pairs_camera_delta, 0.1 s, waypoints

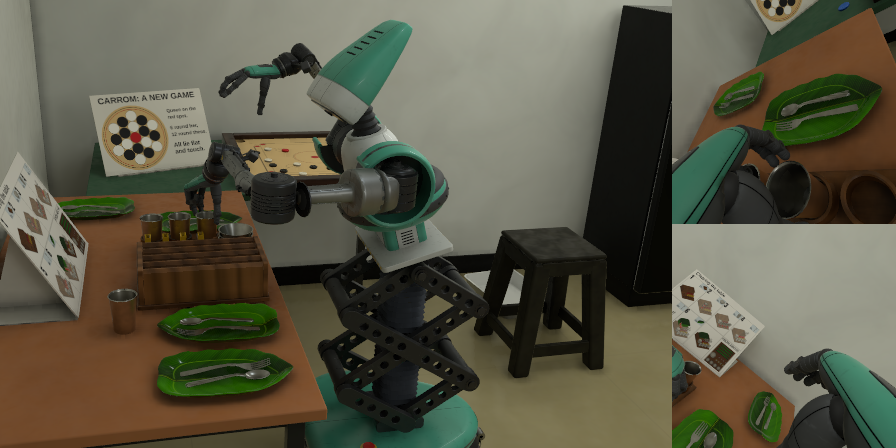R -262 -341 2124, -47 87 14, -79 -35 -50, 96, tips 15 -12 123, 21 106 124, 4 106 125, -13 107 122, -28 104 102. L -342 -25 2011, -4 93 37, 68 30 -67, 68, tips 15 -5 125, 24 -88 126, 6 -88 125, -10 -41 63, -22 -40 56. Base. Camera 816, 4 -93 -36

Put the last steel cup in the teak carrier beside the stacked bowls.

R: position x=+1 y=+0 z=+0 thumb thumb_x=+0 thumb_y=+0 thumb_z=+0 index index_x=+0 index_y=+0 index_z=+0 | L: position x=+1 y=-25 z=-10 thumb thumb_x=+0 thumb_y=-1 thumb_z=+0 index index_x=+0 index_y=+0 index_z=+0 middle middle_x=+0 middle_y=+0 middle_z=+0 ring ring_x=+0 ring_y=+0 ring_z=+3 little little_x=+0 little_y=+0 little_z=+3 | base forward=+0 left=+1 turn_left=+0.0
